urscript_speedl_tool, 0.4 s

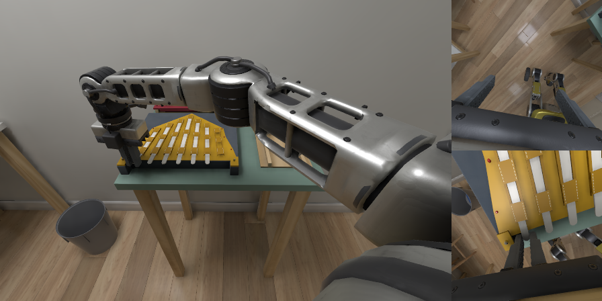R -249 372 384, 0 100 -2, 99 0 -15, 12. L -382 95 25, 0 100 0, 85 0 52, 110. Base. Head -31 41. Camera 416, 0 66 75, 100 0 0

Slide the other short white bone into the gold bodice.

speedl(in_tool([0.000, 0.000, -0.005, 0.00, 0.00, 0.00]), a=5) # right
rq_move(195) # right
speedl(in_tool([0.000, 0.000, 0.000, 0.00, 0.00, 0.00]), a=5) # left
rq_move(0) # left
set_base([0.000, 0.000, 0.000])
set_head([0.00, 0.00])
